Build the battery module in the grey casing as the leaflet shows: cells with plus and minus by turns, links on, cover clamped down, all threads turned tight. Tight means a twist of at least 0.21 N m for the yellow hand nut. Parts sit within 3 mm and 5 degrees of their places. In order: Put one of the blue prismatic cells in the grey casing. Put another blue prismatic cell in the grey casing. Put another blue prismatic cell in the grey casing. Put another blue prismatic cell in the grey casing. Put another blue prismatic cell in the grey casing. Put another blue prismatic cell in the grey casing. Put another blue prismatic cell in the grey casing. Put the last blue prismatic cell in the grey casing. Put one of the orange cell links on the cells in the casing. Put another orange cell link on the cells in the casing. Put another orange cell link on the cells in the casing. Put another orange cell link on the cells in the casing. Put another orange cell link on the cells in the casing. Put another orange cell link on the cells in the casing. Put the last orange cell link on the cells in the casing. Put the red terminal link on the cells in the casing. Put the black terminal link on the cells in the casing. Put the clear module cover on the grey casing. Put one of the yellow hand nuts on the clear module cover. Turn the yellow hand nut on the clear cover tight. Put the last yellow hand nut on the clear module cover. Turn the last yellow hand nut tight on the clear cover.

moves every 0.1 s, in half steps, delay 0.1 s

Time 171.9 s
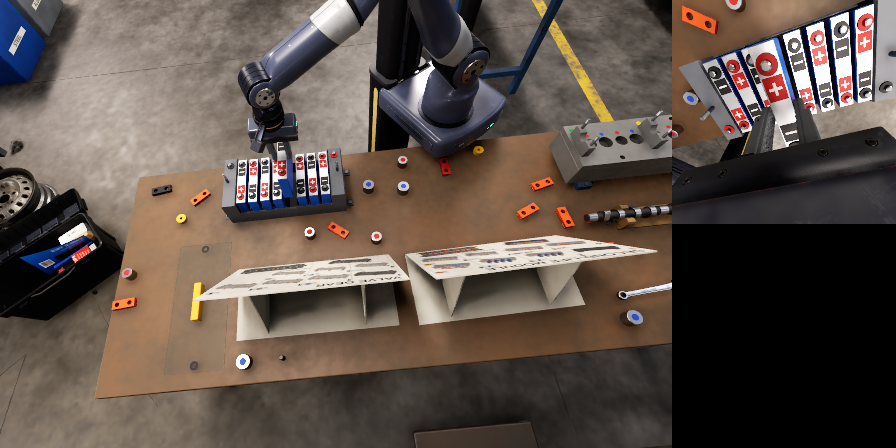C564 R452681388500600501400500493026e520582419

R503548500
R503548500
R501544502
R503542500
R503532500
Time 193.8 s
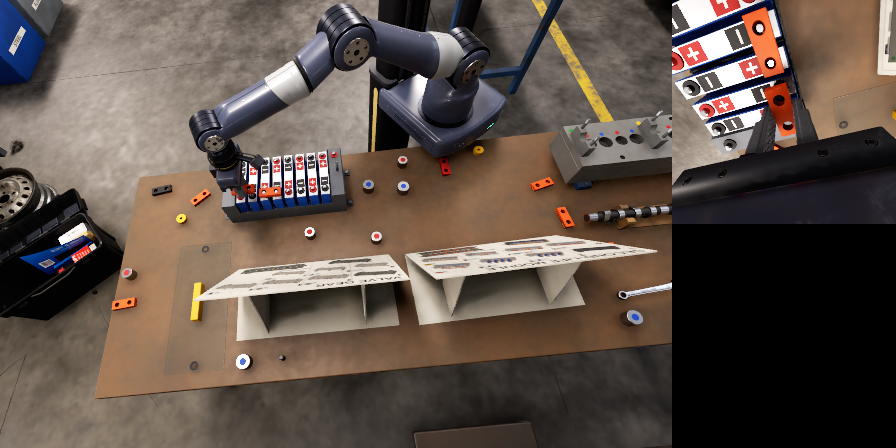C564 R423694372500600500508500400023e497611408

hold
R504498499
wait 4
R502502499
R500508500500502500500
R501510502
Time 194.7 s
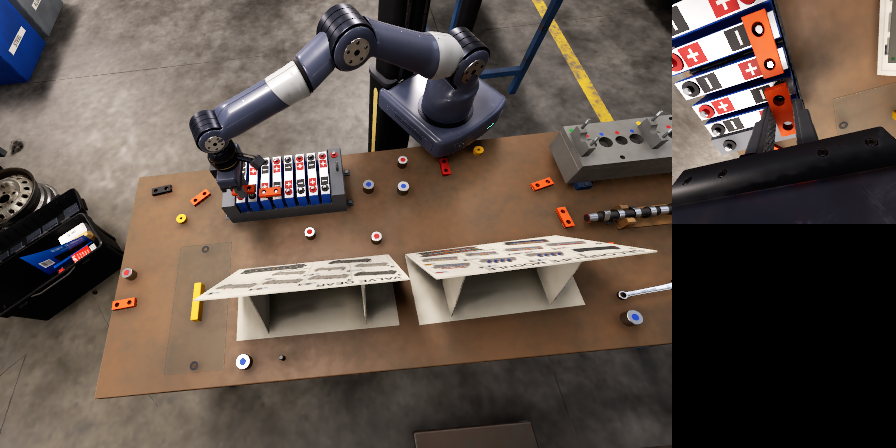C564 R424695372500600500507500400023e497612408

R501508502
R503508500
R502510499
R502510499
R503508500
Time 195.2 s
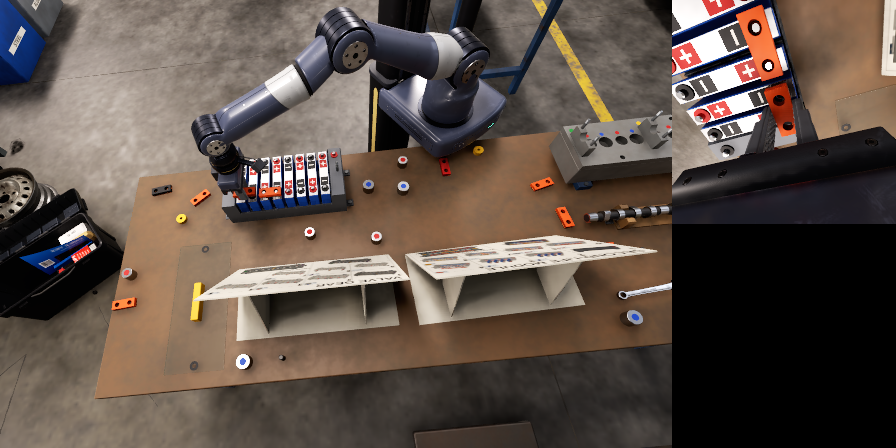C564 R423698372500600500507500400023e496613407

R503508500
R503508500
R503506500
hold
hold
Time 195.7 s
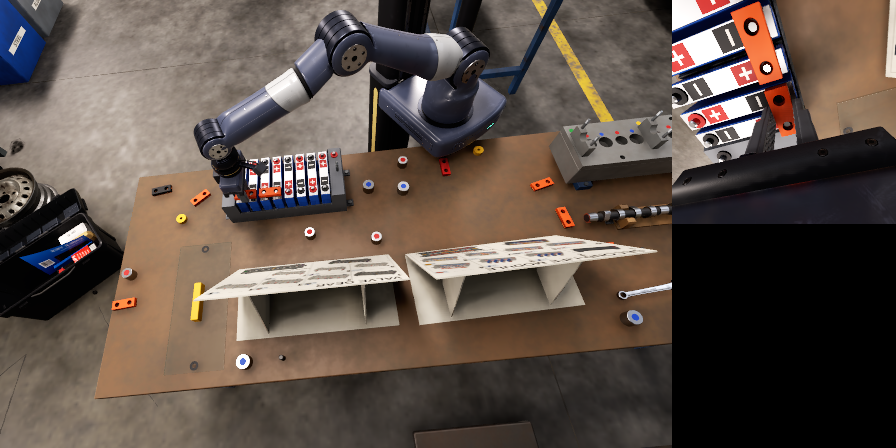C564 R423701372500600500507500400023e496614407

hold
R501498502500500500519
hold
hold
hold
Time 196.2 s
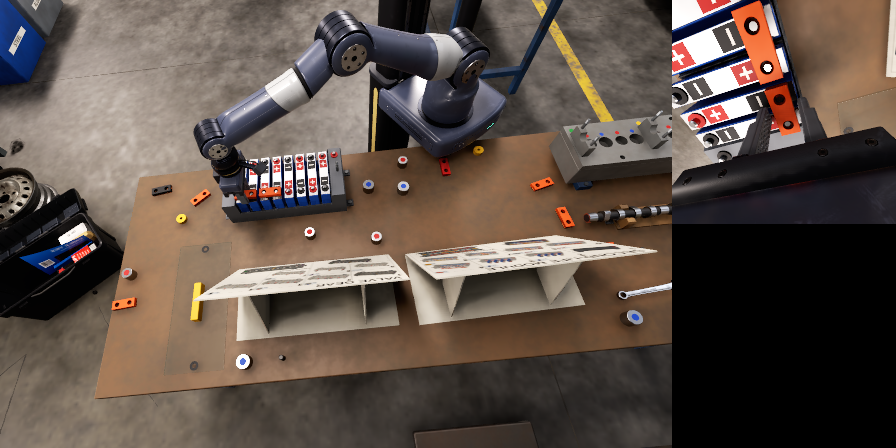C564 R423701372500600500507500400039e496614407

hold
hold
R504478499500500500534
R510458500
R534444499
R562442495
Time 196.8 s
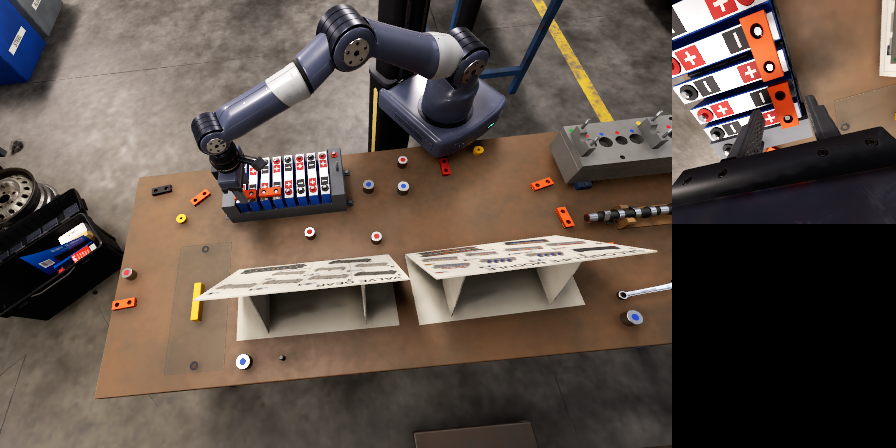C564 R425695372500600500507500400056e497612407

R588456493
R604478494
R609494494502498499500
R612504495
R612508495
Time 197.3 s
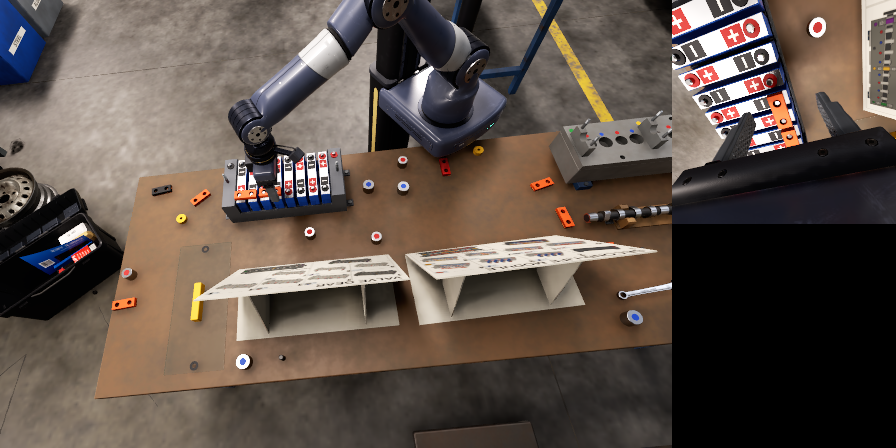C564 R451687370500600500507500400076e513591409

R611508493500498500500
R611508493
R612506495
R609506494
R611508493499498498500
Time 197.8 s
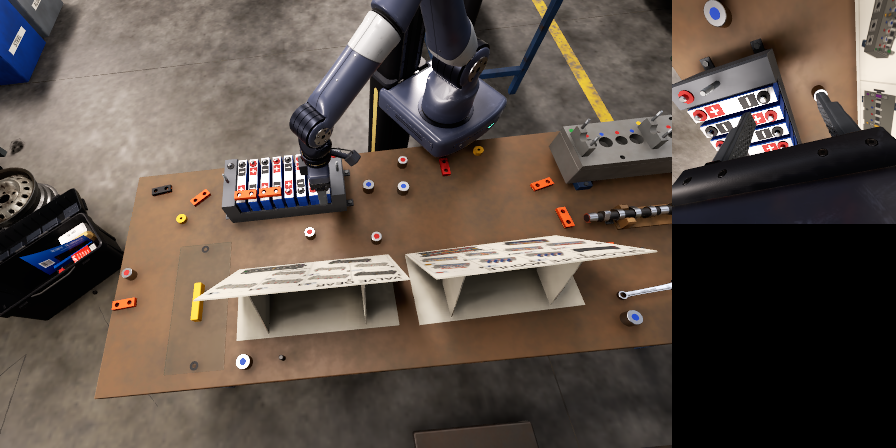C564 R481689369499600500508500400076e531578411

R611508493
R612508495
R611508493
R611506493502498499500
R609506494
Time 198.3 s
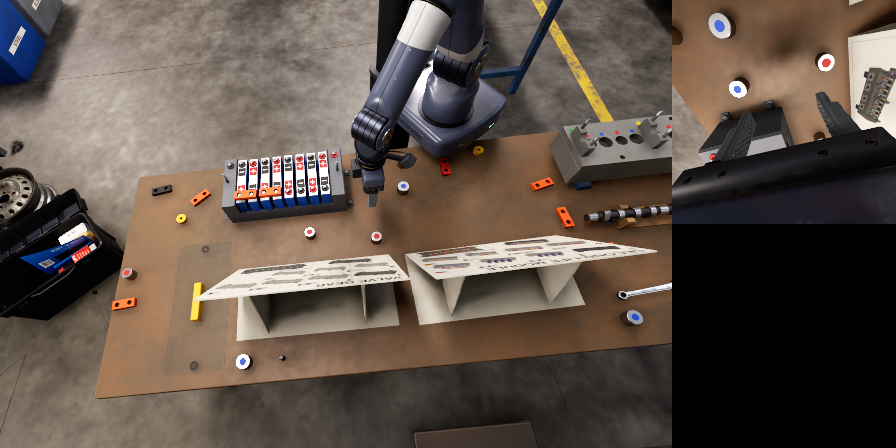C564 R511692367500600500509500400076e546572413

R611508493499498498500
R608508493
R611508493
R611508493
R608508493500498497500
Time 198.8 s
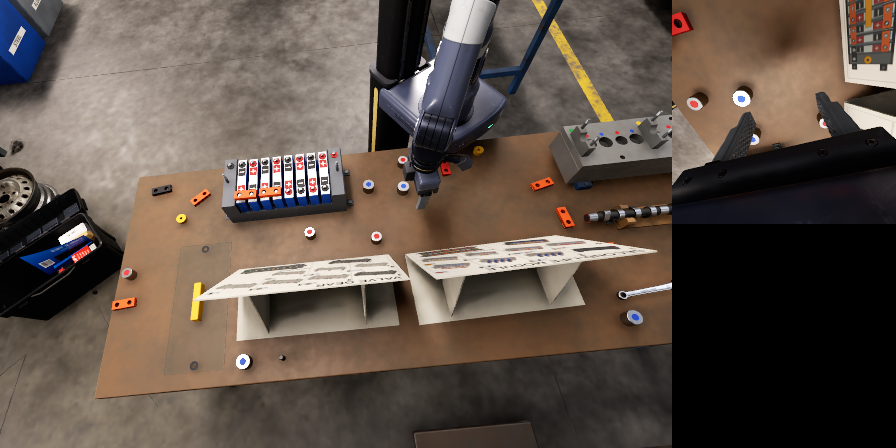C564 R542694365499600500511500401076e559569414

R608506493
R610506491499498498500
R610508491
R612508492
R612508492502498499500
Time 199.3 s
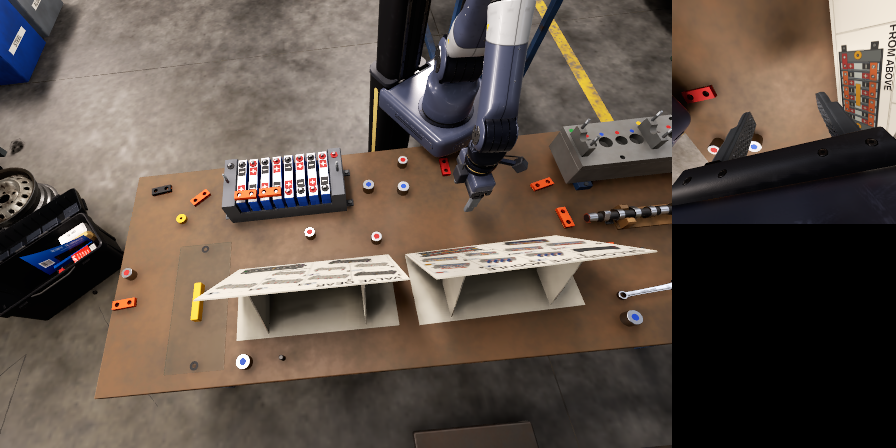C564 R572696363500600500512500401076e569568413

R610508491
R608508490
R608506490
R610506491499498498500
R612508492
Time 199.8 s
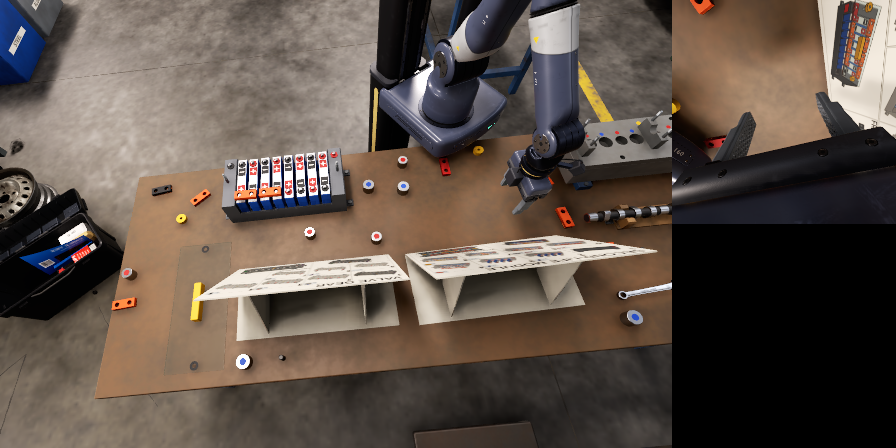C564 R602698361499600500513500401076e582571409

R608508490
R610508489500498497500
R608512493
R605520492
R594538494
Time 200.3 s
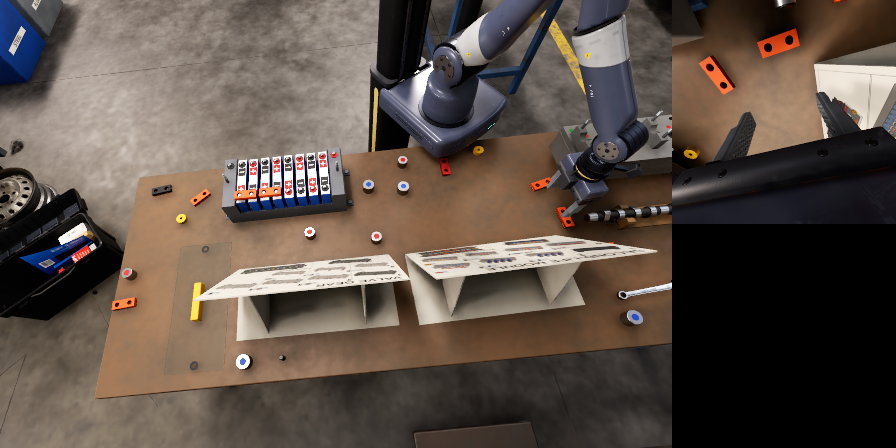C564 R633702360500600500515500401076e598577404

R574552494
R545552496
R516542498
R502522499
hold
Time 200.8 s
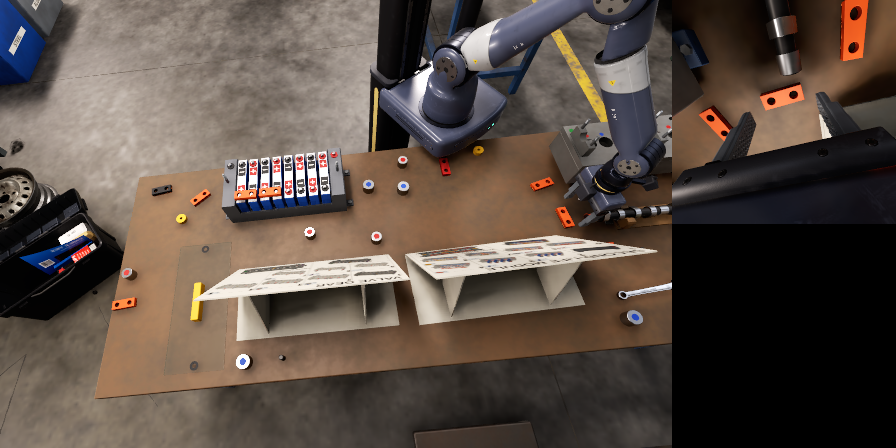C564 R647714359500600500514500401076e611587397

R498498501
hold
R498500501500498500500
hold
R496506501
R495518504
